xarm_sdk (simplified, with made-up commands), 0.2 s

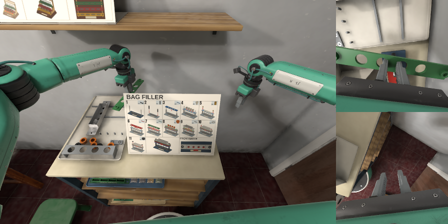R 616 -419 158, 1 0 -100, 53 -85 0, 27. L 745 154 168, 0 0 -100, 92 -39 0, 19. Base. Camera 137 -8 628, 69 -6 -72, -8 -100 0
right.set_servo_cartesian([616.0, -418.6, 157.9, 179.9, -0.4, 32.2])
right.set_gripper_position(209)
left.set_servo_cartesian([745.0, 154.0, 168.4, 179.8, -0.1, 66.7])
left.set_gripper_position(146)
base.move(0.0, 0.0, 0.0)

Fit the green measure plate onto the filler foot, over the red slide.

right.set_servo_cartesian([616.1, -418.5, 157.9, 179.8, -0.4, 32.2])
left.set_servo_cartesian([743.1, 128.3, 182.5, 179.9, -0.1, 55.2])
left.set_gripper_position(1)
base.move(0.0, 0.1, 0.0)
